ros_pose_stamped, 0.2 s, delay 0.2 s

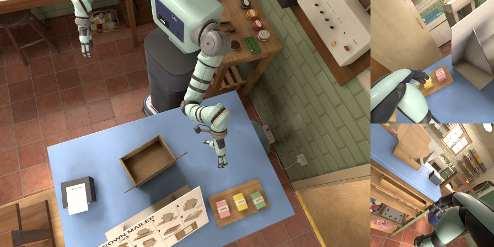R 408 -213 1032, 12 12 -99, 69 70 17, 52, tips 13 7 105, 18 72 106, 3 72 105. L 337 550 1069, 19 -8 -98, -21 -98 4, 81, tips 13 20 98, 17 -99 98, 3 -99 99. Base. Camera 629 587 2031, -29 -20 -93, -73 68 8
right_pose: {position: {x: 0.4080, y: -0.2128, z: 1.0325}, orientation: {x: 0.380, y: 0.921, z: 0.080, w: 0.034}}
right_gripper: {position: 0.0522}
right_thumb: {thumb_x: 0.0127, thumb_y: 0.0072, thumb_z: 0.1047}
right_index: {index_x: 0.0176, index_y: 0.0717, index_z: 0.1057}
right_middle: {middle_x: 0.0031, middle_y: 0.0722, middle_z: 0.1052}
left_pose: {position: {x: 0.3371, y: 0.5504, z: 1.0691}, orientation: {x: 0.989, y: -0.103, z: 0.102, w: 0.030}}
left_gripper: {position: 0.0806}
left_thumb: {thumb_x: 0.0130, thumb_y: 0.0203, thumb_z: 0.0980}
left_index: {index_x: 0.0174, index_y: -0.0990, index_z: 0.0982}
left_middle: {middle_x: 0.0029, middle_y: -0.0992, middle_z: 0.0992}
base: {forward: 0.0000, left: 0.0000, turn_left: 0.000}

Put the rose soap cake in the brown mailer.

right_pose: {position: {x: 0.4082, y: -0.2131, z: 1.0323}, orientation: {x: 0.380, y: 0.921, z: 0.080, w: 0.034}}
right_gripper: {position: 0.0526}
right_thumb: {thumb_x: 0.0128, thumb_y: 0.0069, thumb_z: 0.1047}
right_index: {index_x: 0.0175, index_y: 0.0714, index_z: 0.1057}
right_middle: {middle_x: 0.0031, middle_y: 0.0719, middle_z: 0.1052}
left_pose: {position: {x: 0.3631, y: 0.6366, z: 1.1123}, orientation: {x: 0.983, y: -0.081, z: 0.162, w: 0.035}}
left_thumb: {thumb_x: 0.0131, thumb_y: 0.0198, thumb_z: 0.0983}
left_index: {index_x: 0.0174, index_y: -0.0983, index_z: 0.0984}
left_middle: {middle_x: 0.0030, middle_y: -0.0988, middle_z: 0.0996}
base: {forward: -0.0001, left: 0.0001, turn_left: 0.000}
